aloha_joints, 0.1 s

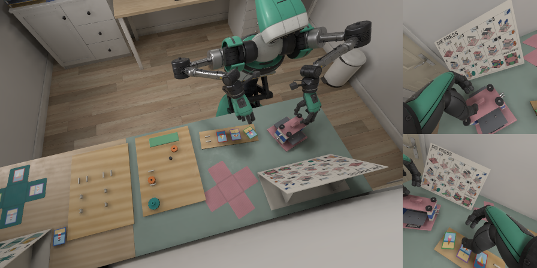R joints 144 83 -102 122 98 -74 48, 469 -251 212, -1 31 -95, 100 0 -1, 31, tips 15 24 124, 24 70 126, 6 69 125, -10 41 65, -21 39 59. L joints 143 23 -106 100 90 -76 94, 534 -9 196, 2 -15 -99, -97 -26 2, 33, tips 15 -23 124, 23 -71 126, 7 -71 125, -10 -40 66, -22 -39 59. Torso joints 173. Base. Camera 887 -566 1021, -43 8 -90, 25 97 -4
[2.489, 0.402, -1.857, 1.750, 1.567, -1.335, 1.642, 0.34, 0.015, -0.023, 0.124, 0.023, -0.071, 0.126, 0.007, -0.071, 0.125, -0.010, -0.040, 0.066, -0.022, -0.039, 0.059, 2.518, 1.445, -1.784, 2.122, 1.702, -1.285, 0.831, 0.32, 0.015, 0.024, 0.124, 0.024, 0.070, 0.126, 0.006, 0.069, 0.125, -0.010, 0.041, 0.065, -0.021, 0.039, 0.059, 0.173, 0.000, 0.000, 0.000]

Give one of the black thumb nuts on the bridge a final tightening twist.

[2.479, 0.219, -1.880, 1.634, 1.594, -1.445, 1.783, 0.35, 0.015, -0.023, 0.125, 0.023, -0.071, 0.126, 0.006, -0.072, 0.125, -0.010, -0.040, 0.066, -0.021, -0.039, 0.059, 2.518, 1.445, -1.783, 2.121, 1.703, -1.286, 0.831, 0.32, 0.014, 0.024, 0.124, 0.024, 0.070, 0.126, 0.006, 0.069, 0.125, -0.010, 0.041, 0.065, -0.022, 0.039, 0.059, 0.172, 0.000, 0.000, 0.000]
